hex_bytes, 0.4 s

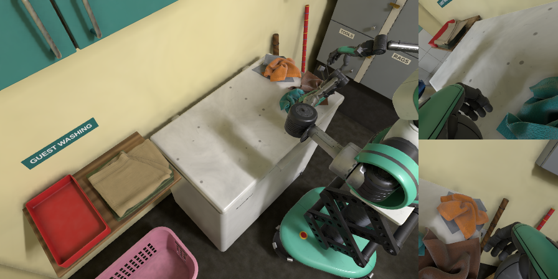R 576 906 1032, -24 97 -4, -48 -8 87, 45, tips 15 17 124, 21 77 125, 4 77 125, -12 78 121, -27 80 109. L 396 981 812, 0 100 0, 97 0 23, 45, tips 15 -17 124, 21 -77 125, 4 -77 125, -12 -78 122, -28 -80 109. Base. Camera 1906, -3 83 56, 100 4 0

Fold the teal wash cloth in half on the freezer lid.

7FF8038048008008008948008008008008008008008008008008008008008008008517F593E800800800873800800800800800800800800800800800800800800800800800800
